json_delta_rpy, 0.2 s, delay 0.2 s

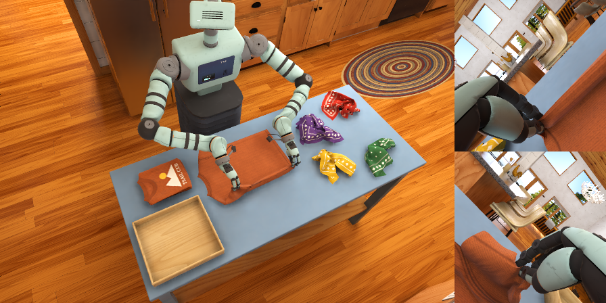R 625 -150 925, 43 0 -90, 90 1 43, 0, tips 14 41 101, 23 45 105, 3 45 104. L 616 172 880, 43 1 -90, -90 -1 -43, 0, tips 12 -33 104, 18 -42 105, 2 -40 104. Base. Camera 1153 -480 2098, -50 27 -82, 44 90 3

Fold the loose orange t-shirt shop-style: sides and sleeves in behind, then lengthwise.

{"right": {"position": {"x": -12.9, "y": -0.4, "z": -4.6}, "rotation": {"roll": 0.0, "pitch": -1.7, "yaw": 0.0}}, "left": {"position": {"x": -3.7, "y": -0.2, "z": -0.4}, "rotation": {"roll": 0.1, "pitch": -1.5, "yaw": 0.1}}}
